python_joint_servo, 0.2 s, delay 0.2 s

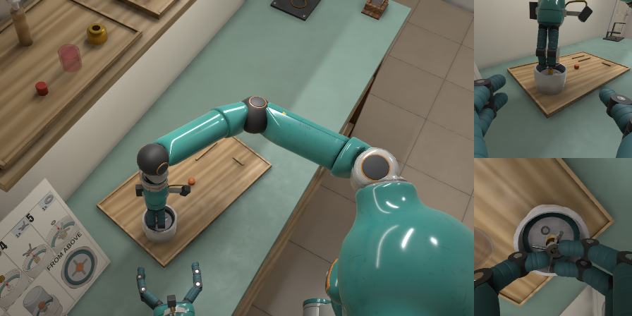R joints 105 55 -60 79 90 -97 -51, 600 -171 79, -2 6 -100, -15 99 7, 6, tips 0 -12 129, 12 13 131, -12 8 128. L joints 70 58 -43 106 -60 25 -143, 548 -8 116, 25 -96 -17, -97 -25 1, 108, tips 0 63 145, 12 -62 147, -12 -62 147. Torso joints 358. Base. Camera 460 494 1321, -3 -57 -82, -99 -7 9
right.servo_j([1.839, 0.965, -1.047, 1.384, 1.565, -1.689, -0.890])
right.gripper.move(0.006)
right.move_thumb(0.000, -0.012, 0.129)
right.move_index(0.012, 0.013, 0.131)
right.move_middle(-0.012, 0.008, 0.128)
left.servo_j([1.218, 1.013, -0.753, 1.855, -1.039, 0.436, -2.501])
left.gripper.move(0.108)
left.move_thumb(0.000, 0.063, 0.145)
left.move_index(0.012, -0.062, 0.147)
left.move_middle(-0.012, -0.062, 0.147)
torso.move(0.358)
base.move(0.000, 0.000, 0.000)

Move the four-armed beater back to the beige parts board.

right.servo_j([1.869, 0.970, -1.070, 1.376, 1.589, -1.691, -0.891])
right.gripper.move(0.000)
right.move_thumb(0.000, -0.009, 0.127)
right.move_index(0.012, 0.007, 0.128)
left.servo_j([1.217, 1.011, -0.753, 1.853, -1.039, 0.436, -2.503])
left.move_index(0.012, -0.062, 0.146)
left.move_middle(-0.012, -0.062, 0.146)
